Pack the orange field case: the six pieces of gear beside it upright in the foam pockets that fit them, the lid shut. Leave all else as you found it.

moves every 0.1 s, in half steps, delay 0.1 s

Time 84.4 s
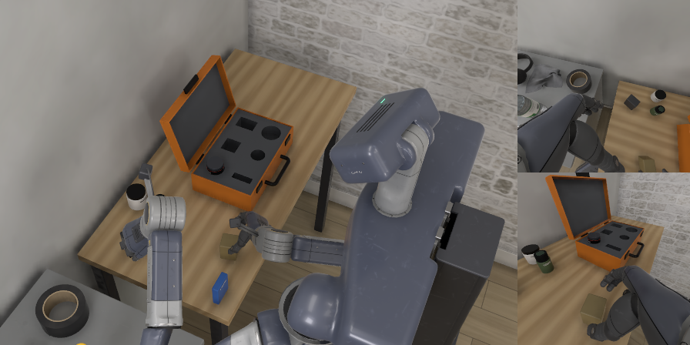C550 R486858489447584510519500598066t515506625i524587626m506586625r490541566l479540559e585833452 L445797453528581552591460513096t515512623i521394624m504394625r487393622l472396602e454781360

R488526502t500504500i500496500m501495500
R492518503t500504500i500496500m500495500
R496508501t500504500i500496500m500495500
R501502502t500504500i500496500m500495500
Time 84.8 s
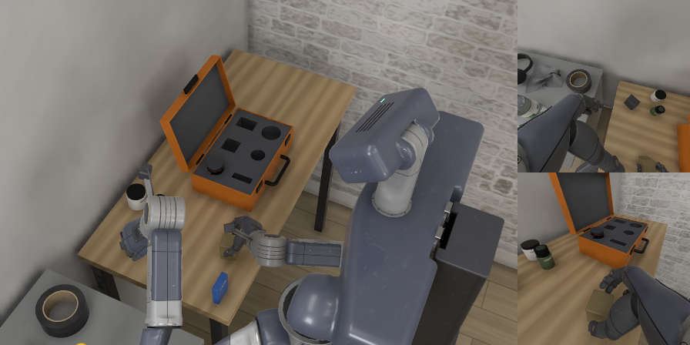C550 R483863489447584510519500598055t515511625i523582626m506580625r490541566l479540559e583834455 L445797453528581552591460513096t515512623i521394624m504394625r487393622l472396602e454781360

Rt500504500i500495500m500495500
Rt500504500i500495500m500495500
Rt500504500i500495500m500495500
Rt500504500i500494500m500495500
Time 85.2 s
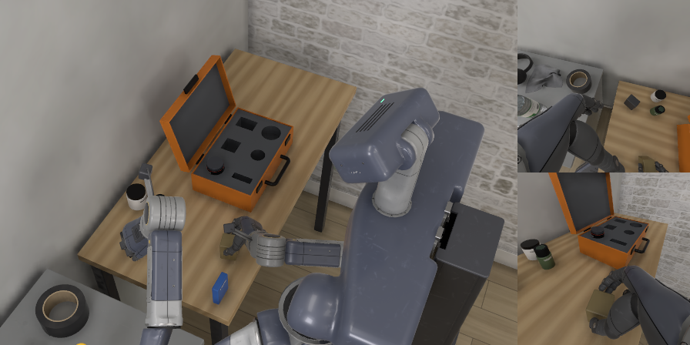C550 R483863489447584510519500598045t515515625i523576626m506574625r490541566l479540559e583834455 L445797453528581552591460513096t515512623i521394624m504394625r487393622l472396602e454781360

Rt500504500i500494500m500495500
Rt500499500i500494500m500500499
Rt500504499i500498499m500498499
Rt501512498i500496498m500495498r500500498l500500499
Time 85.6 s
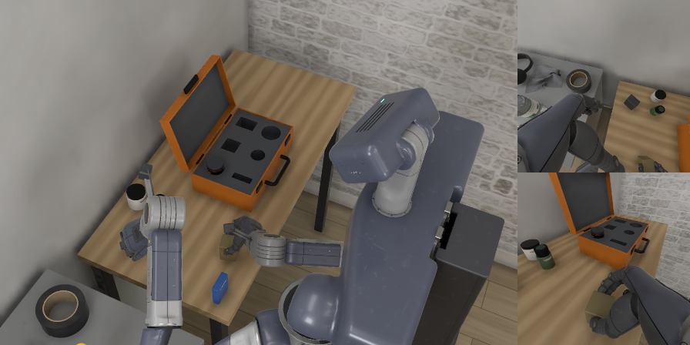C550 R483863489447584510519500598042t515515625i524571626m506572625r490541566l479540559e583834455 L445797453528581552591460513096t515512623i521394624m504394625r487393622l472396602e454781360

Rt502520496i499493498m500492498r500500497l500500497
Rt502520496i499491498m499491497
Ri499490498m499490497r500500497l501500497
Rr500500497
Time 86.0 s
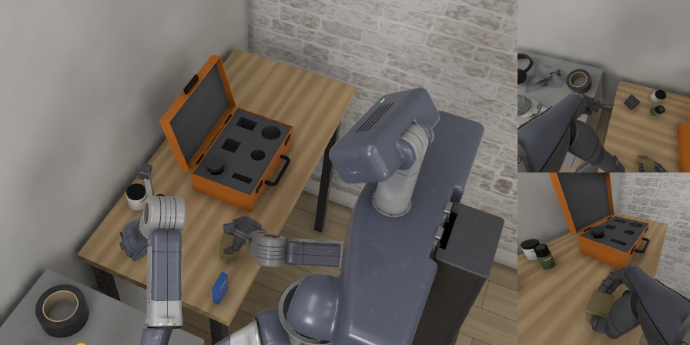C550 R483863489447584510519500598039t515518624i524572625m506571625r490540563l479540556e583834455 L444797453528581552591460513096t515512623i521394624m504394625r487393622l472396602e454781360

Rr500500497l501501498
Rr500500497l500500498
hold
Rr500501497l500500498e496506525
Re495510546
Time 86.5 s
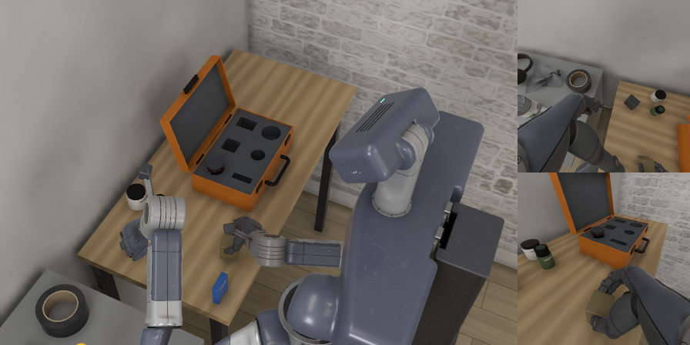C550 R483863489447584510519500598039t515517624i524571625m506571625r490540559l479540553e583835457 L445797453528581552591460513096t515512623i521394624m504394625r487393622l472396602e454781360

R502498499e492510550
Rt501519496r499501498l500501499e492508543
Re491504535
Re493502528
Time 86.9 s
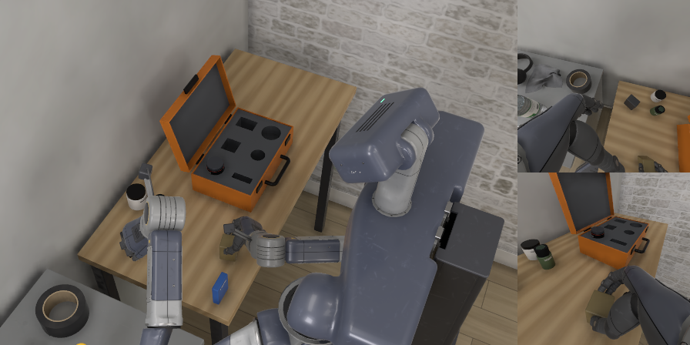C550 R483863489447584510519500598039t515517624i524571625m506571625r490542557l479541552e582836466 L445797453528581552591460513096t515512623i521394624m504394625r487393622l472396602e454781360

Re494502524
hold
R502498499e493502517
Re492502520
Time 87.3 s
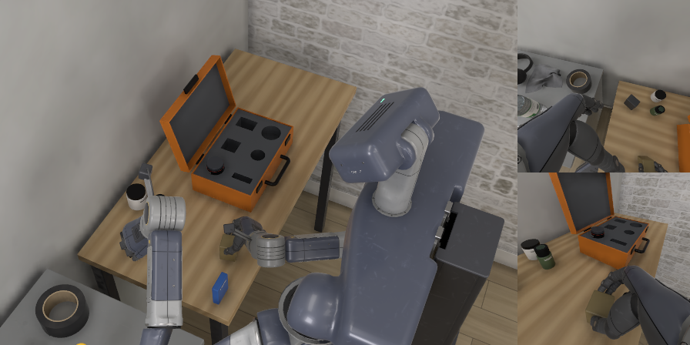C550 R484863489447584510519500598039t515517624i524571625m506571625r490542556l478541551e581837470 L445797453528581552591460513096t515512623i521394624m504394625r487393622l472396602e454781360

hold
hold
Re494502513
R501492502
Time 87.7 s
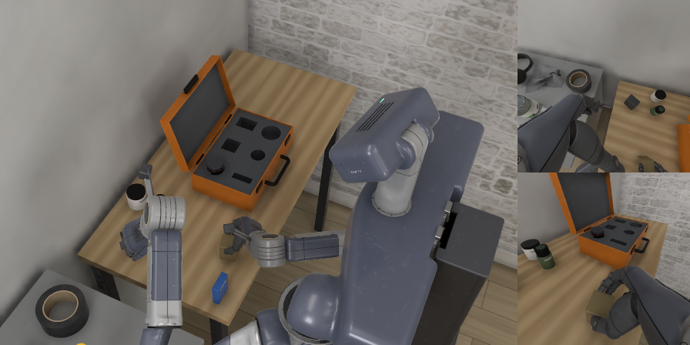C550 R484863489447584510520500598039t515517624i524571625m506571625r490542556l478541551e581837472 L445797453528581552591460513096t515512623i521394624m504394625r487393622l472396602e454781360

R500470511500500500500
R504450528499504498500
R506438551497506497500
R504436571495506498500
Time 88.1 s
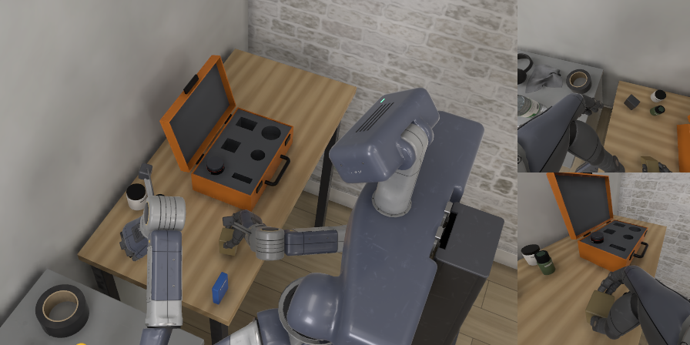C550 R484855494448585511521501598039t515517624i524571625m506571625r490542556l478541551e577837473 L445797453528581552591460513096t515512623i521394624m504394625r487393622l472396602e454781360

R503440580495508498500
R504444583497508497500
R506450587497508497500
R505456590494508496500
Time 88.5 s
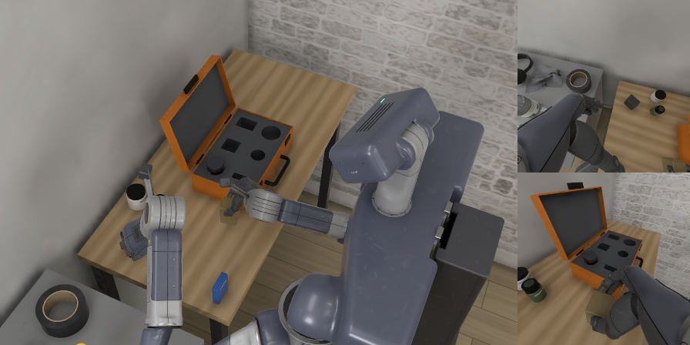C550 R484842512450586510527504596039t515517624i524571625m506571625r490542556l478541551e569838476 L444797453528581552591460513096t515512623i521394624m504394625r487393622l472396602e454781360

R505460592495510498500
R506466593495510498500e448490527
R504472594497508497500
R502478595497508497500
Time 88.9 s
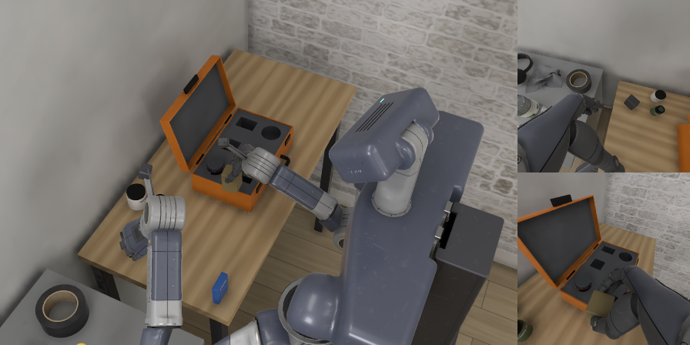C550 R485835533453588510533507594039t515517624i524571625m506571625r490542556l478541551e557836483 L445797453528581552591460513096t515512623i521394624m504394625r487393622l472396602e454781360

R503486599495510498500
R500496600495510498500
R497506599495508498500
R495516593495508498500
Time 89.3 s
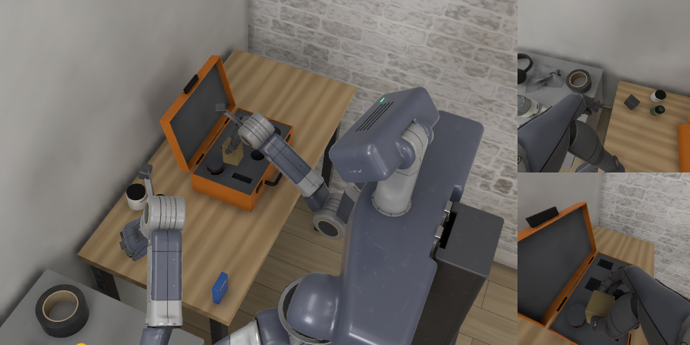C550 R485833555456589509540510591039t515517624i524571625m506571625r490542556l478541551e548831492 L445797453528581552591460513096t515512623i521394624m504394625r487393622l472396602e454781360

R495524580497508499500
R495530563497506499500
R498530541
R499524522500504500500
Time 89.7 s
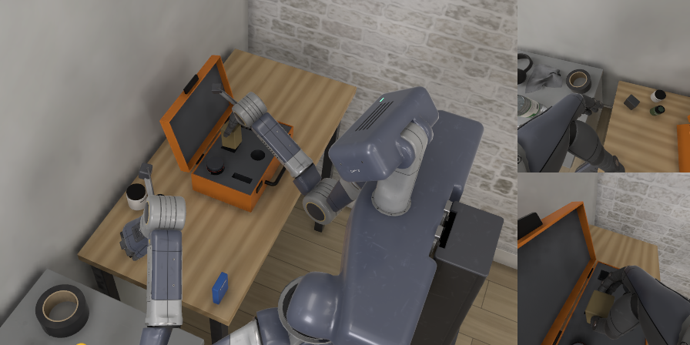C550 R483839572458590507544513589039t515517624i524571625m506571625r490542556l478541551e544828498 L445797453528581552591460513096t515512623i521394624m504394625r487393622l472396602e454781360

R501512508
hold
R501498497
hold
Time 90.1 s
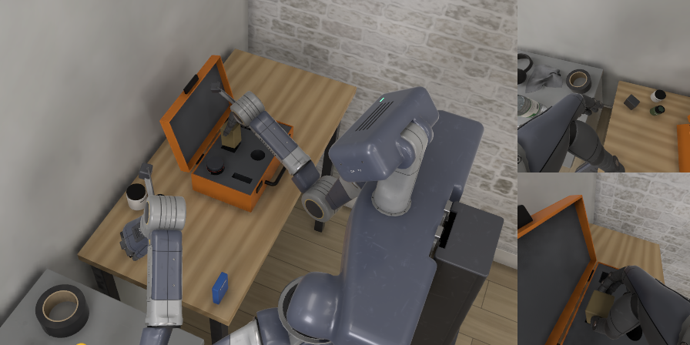C550 R483842574458590508545513588039t515517624i524571625m506571625r490542556l478541551e544828498 L445797453528581552591460513096t515512623i521394624m504394625r487393622l472396602e454781360

hold
hold
R501498497
R501498496
hold
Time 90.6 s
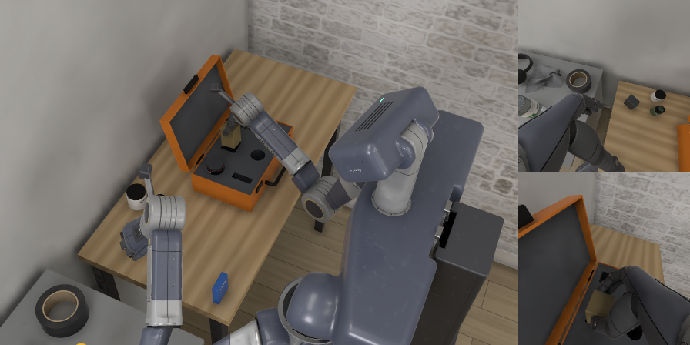C550 R483842574458590508545513588039t515517624i524571625m506571625r490542556l478541551e544828498 L445797453528581552591460513096t515512623i521394624m504394625r487393622l472396602e454781360

hold
hold
R502500499499498498500
R502504499
R502508499499500498500
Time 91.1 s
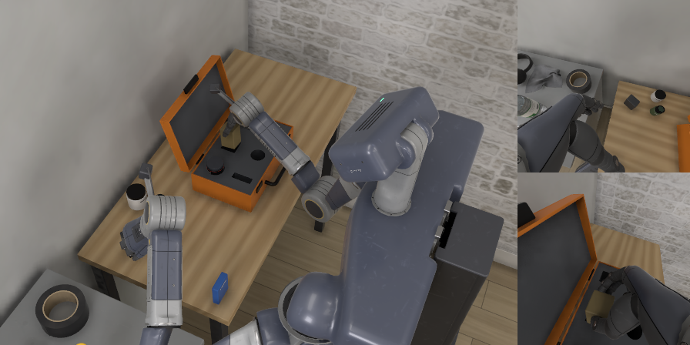C550 R483842573459591507544513589039t515517624i524571625m506571625r490542556l478541551e544828498 L445797453528581552591460513096t515512623i521394624m504394625r487393622l472396602e454781360

R502510499499500498500
R502506499
R501506502
R500504506
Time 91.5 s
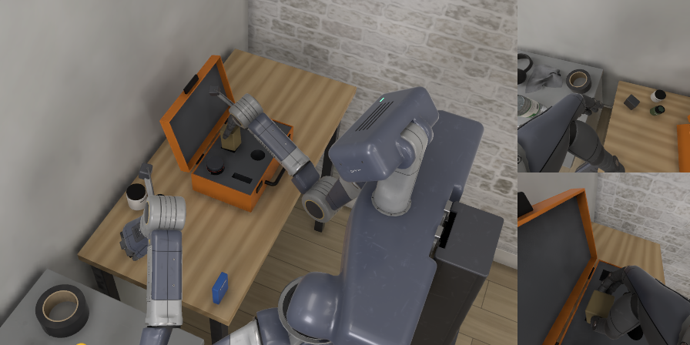C550 R483845574460591507545513589039t515517624i524571625m506571625r490542556l478541551e544828498 L445797453528581552591460513096t515512623i521394624m504394625r487393622l472396602e454781360

R500502506
R500502506502500499500
R499502504504500501500
R502504499508498504500
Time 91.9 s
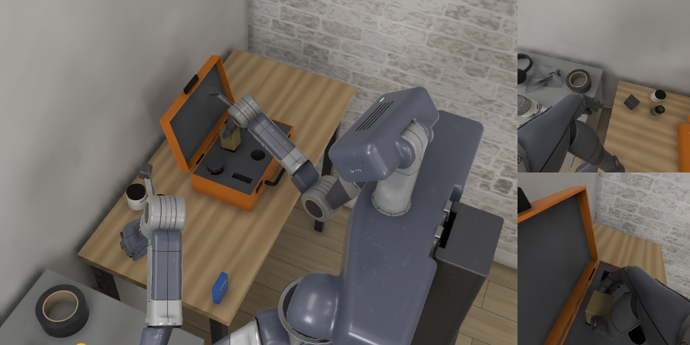C550 R482846575460591508544512589039t515517624i524571625m506571625r490542556l478541551e544828498 L445797453528581552591460513096t515512623i521394624m504394625r487393622l472396602e454781360

R504508494508498506500
R504510494510500505500
R504508494510500505500
R506508494510500505500
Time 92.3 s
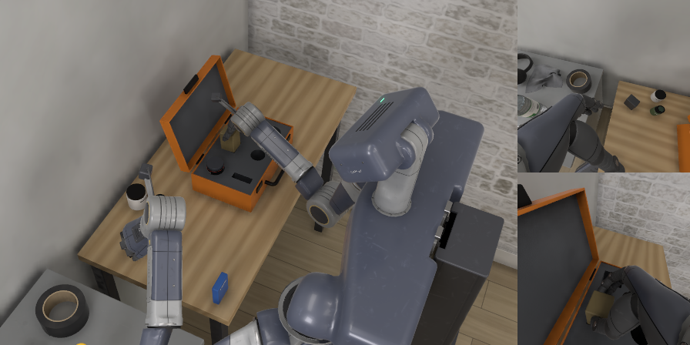C550 R483847574456589514543507590039t515517624i524571625m506571625r490542556l478541551e548831494 L445797453528581552591460513096t515512623i521394624m504394625r487393622l472396602e454781360

R506510492510498503500
R506510492510498503500
R504508494508500504500
R504508494506500504500
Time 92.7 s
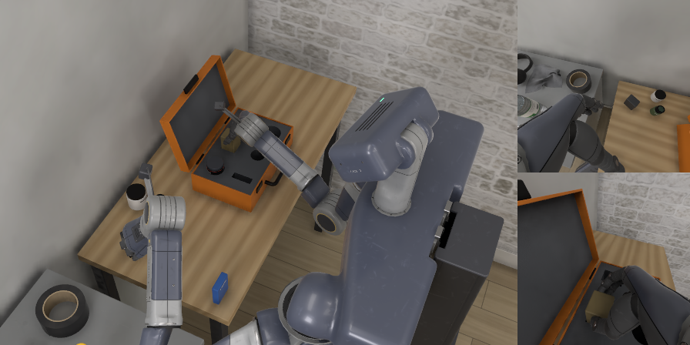C550 R483850573454587520543502590039t515517624i524571625m506571625r490542556l478541551e552833491 L445797453528581552591460513096t515512623i521394624m504394625r487393622l472396602e454781360

R504508494505500502500
R504508494504500501500
R501508497
R501508497
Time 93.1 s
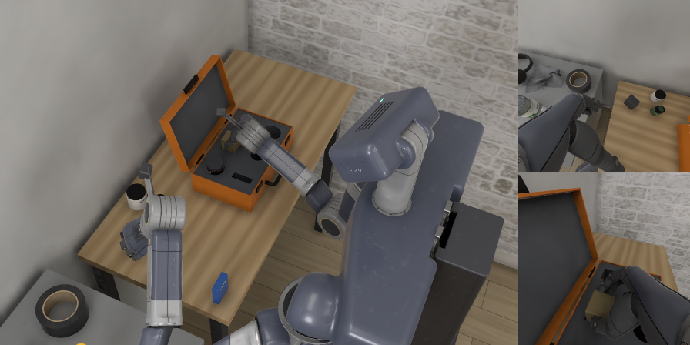C550 R484852573453585522542500591039t515517624i524571625m506571625r490542556l478541551e554834489 L445797453528581552591460513096t515512623i521394624m504394625r487393622l472396602e454781360

R502508499
R502508499
R502508499
R502506499
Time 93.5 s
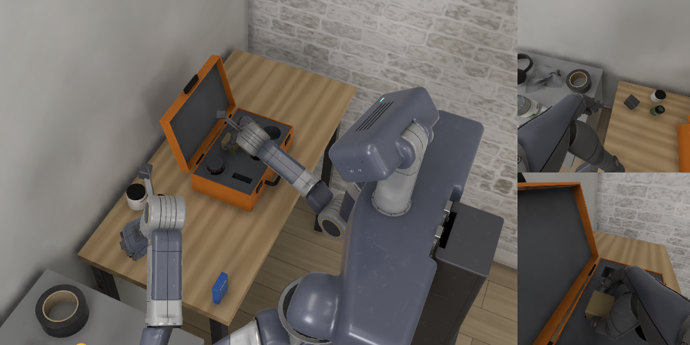C550 R483854573453585522542500591039t515517624i524571625m506571625r490542556l478541551e554834488 L445797453528581552591460513096t515512623i521394624m504394625r487393622l472396602e454781360

hold
hold
R504496499t500518497i499492499m500491497r500501500l500501499
R502492499t500508499i499496499m500496499l500501500
R502484499t500499500i500501500m500501500r500499500l500500501
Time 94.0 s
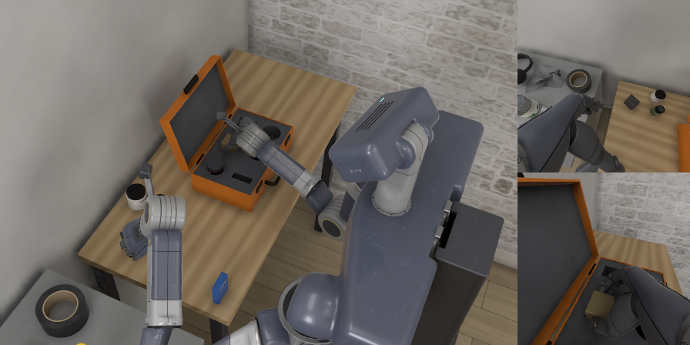C550 R484855573453585522542500591039t515517624i524571625m506571625r490542556l478542551e554834488 L445797453528581552591460513096t515512623i521394624m504394625r487393622l472396602e454781360

R501474497t500498500i500502500m500502500r500499500l500499501
R501460497t500498500i500503500m500503500
R500450494t501497500i500504500m500504500
R489450474501496502500t501492500i500511500m500511500r500499502l501499502
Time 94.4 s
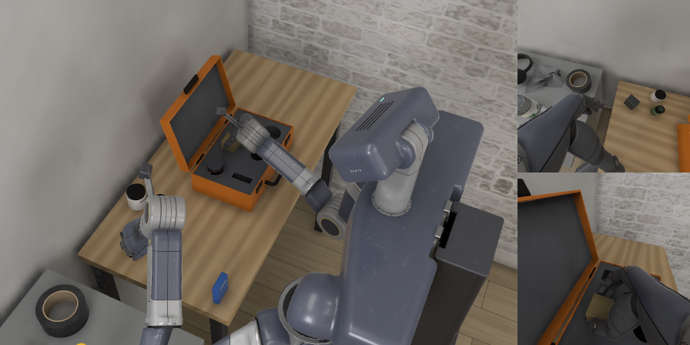C550 R483848572453585523543500590045t514514624i523574625m506574625r490541556l478541552e553833490 L445797453528581552591460513096t515512623i521394624m504394625r487393622l472396602e454781360

R474456450501494502500i500512500m500512500r500499506l501499504
R462468431500492500500l501499503
R457480422501490502500l501498503
R456490420501490502500r500500502l501499503
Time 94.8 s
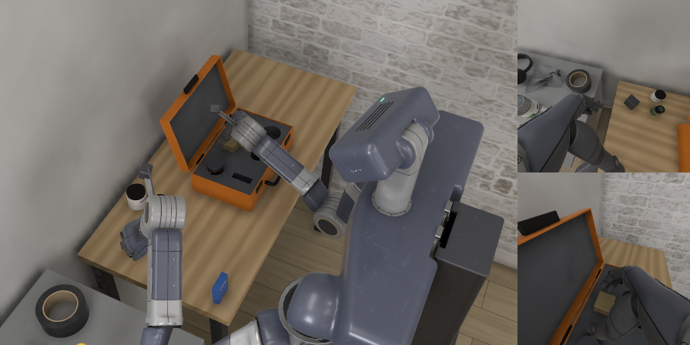C550 R477839561451585520538500593064t515507624i523586625m506586625r490540562l479540555e551833488 L445797453528581552591460513096t515512623i521394624m504394625r487393622l472396602e454781360

R455496421501490502500r500500502
R453502421499490503500r500500502
R453506421499490503500r500500502l500500502e489498498
R450510425501490502500r500500502
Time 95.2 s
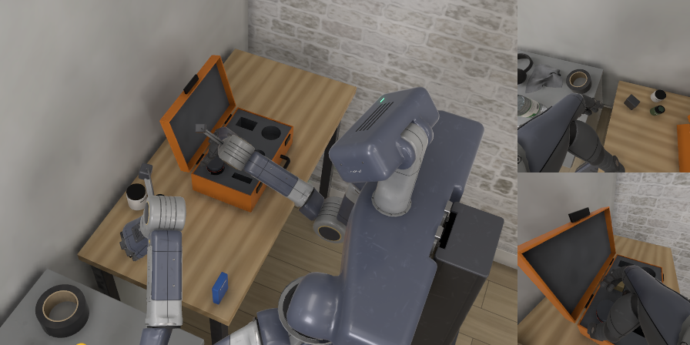C550 R466839543448584517531500595065t515506624i523586625m506586625r490540564l479539558e550833486 L445797453528581552591460513096t515512623i521394624m504394625r487393622l472396602e454781360

R445514428501490502500
R440518434501490502500
R439524441501490502500
R441526453499492503500
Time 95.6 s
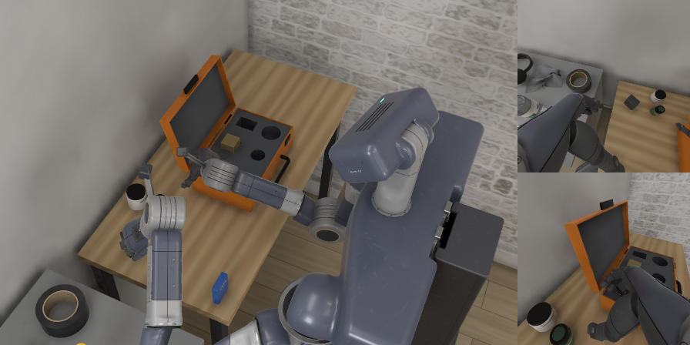C550 R452843527446583514524499597065t515506624i523586625m506586625r490540566l479539560e544832485 L445797453528581552591460513096t515512623i521394624m504394625r487393622l472396602e454781360

R447526466499492503500
R462524477
R477520489500496500500
R490510497
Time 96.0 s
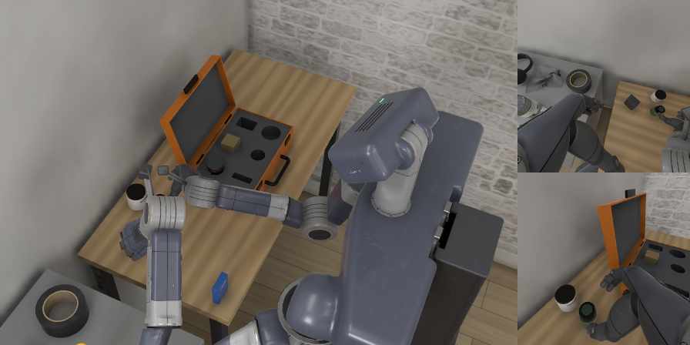C550 R441849520445583511519500598065t515506624i523586625m506586625r490540566l479539560e540830484 L444797453528581552591460513096t515512623i521394624m504394625r487393622l472396602e454781360

hold
hold
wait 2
R502500499
R496508501t500506500i500495500m500495500
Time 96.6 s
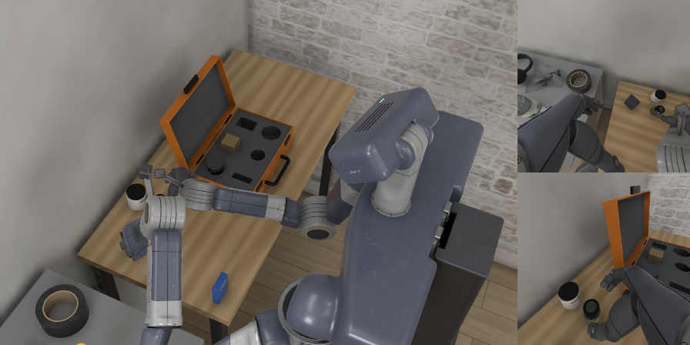C550 R441850520445583510518500598065t515506624i523586625m506586625r490540566l479539560e539830484 L445797453528581552591460513096t515512623i521394624m504394625r487393622l472396602e454781360

R489522504
R484530504t500506500i500495500m500495500
R482534504t500505500i500495500m500495500
R484530504t500504500i500495500m500495500
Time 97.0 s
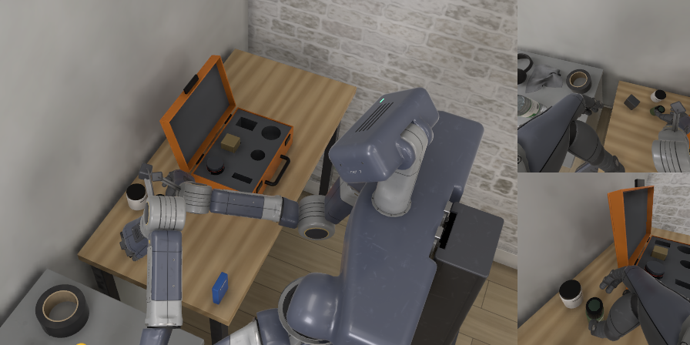C550 R437855521445583510518500598053t515513624i523581625m506581625r490540566l479539560e537829485 L445797453528581552591460513096t515512623i521394624m504394625r487393622l472396602e454781360

R488522502t500504500i500495500m500495500
R494512502t500504500i500495500m500495500
R500504500t500504500i500495500m500496500
Rt500504500i500495500m500496500
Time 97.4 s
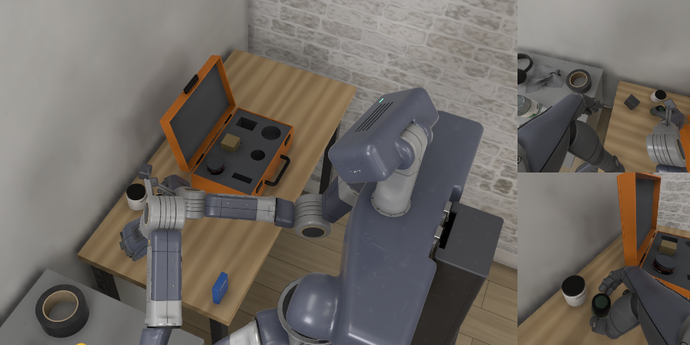C550 R435860521445583510518500598042t516518624i523574625m506574625r490540566l479539560e536828485 L444797453528581552591460513096t515512623i521394624m504394625r487393622l472396602e454781360

Rt499504500i500495500m500496500
Rt499504500i500495500m500496500
Rt500504500i500495500m500496500
Rt500499500i500498500m500495500
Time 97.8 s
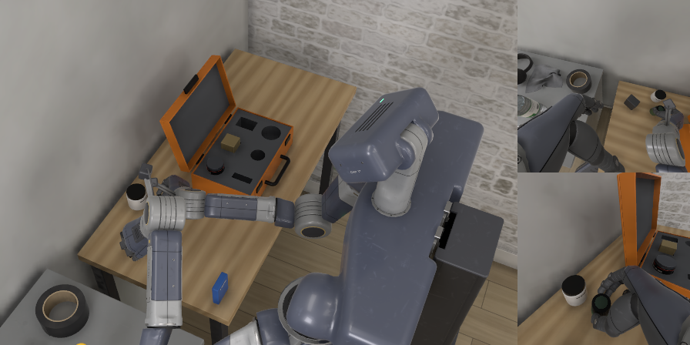C550 R435860521445583510518500598033t515521624i523568625m506570625r490540566l479539560e536828485 L445797453528581552591460513096t515512623i521394624m504394625r487393622l472396602e454781360

Rt500504499m500499499
Rt501512498i499496499m500497499r500500498l500501498
Rt502520496i499492498m500494498r500500497l501500497
Rm500492498r500500497l501500497
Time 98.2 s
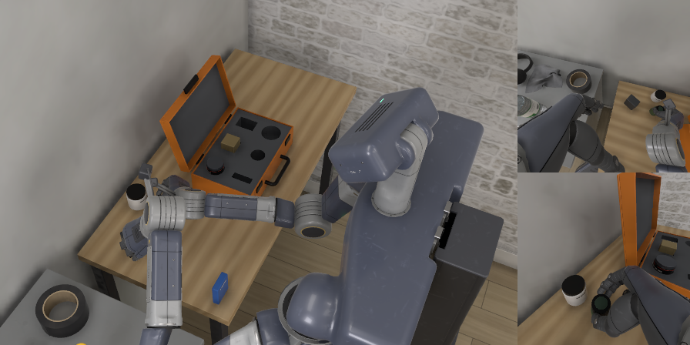C550 R435860521445583510518500598031t515523624i523568626m506569625r490540565l479539558e536828485 L445797453528581552591460513096t515512623i521394624m504394625r487393622l472396602e454781360

Rt501518496i499489497m500490497r500500497l501501497
Rr500500497l501501497
Rr500500497
Rt501519495r500500497l500500498
